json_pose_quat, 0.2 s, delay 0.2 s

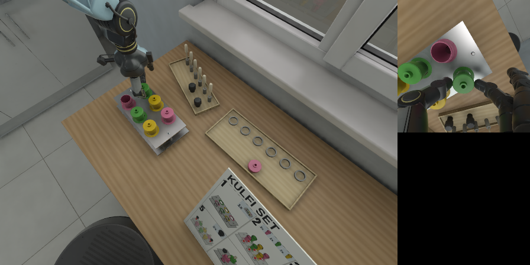R 765 53 102, 0 3 -100, 86 50 1, 43, tips 0 -35 175, 30 95 176, 0 31 177, -30 95 176. Base. Camera 422 -352 689, 39 20 -90, 43 -90 -2
{"arm": {"position": [0.765, 0.053, 0.102], "rotation": [0.008, -0.498, -0.867, -0.011], "gripper": 0.043, "thumb": [0.000, -0.035, 0.175], "index": [0.030, 0.095, 0.176], "middle": [0.000, 0.031, 0.177], "ring": [-0.030, 0.095, 0.176]}, "base": [0.000, 0.000, 0.000]}

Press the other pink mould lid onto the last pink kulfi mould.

{"arm": {"position": [0.764, 0.044, 0.139], "rotation": [0.007, -0.494, -0.869, -0.011], "gripper": 0.059, "thumb": [0.000, -0.042, 0.175], "index": [0.030, 0.118, 0.164], "middle": [0.000, 0.040, 0.178], "ring": [-0.030, 0.119, 0.162]}}
